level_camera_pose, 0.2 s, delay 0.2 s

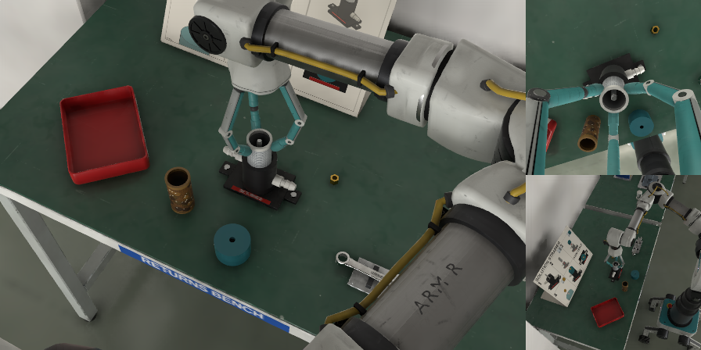R -6 729 558, 0 100 0, 20 0 -98, 32, tips 0 -21 199, 20 12 199, -20 12 199. Base. Camera 845, 0 83 56, 100 0 0
R499682389500600500520500402032t500500500i500500500m500500500 B500500500

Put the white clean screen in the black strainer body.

R499688390500600500520500402018t500512496i482489494m517490495
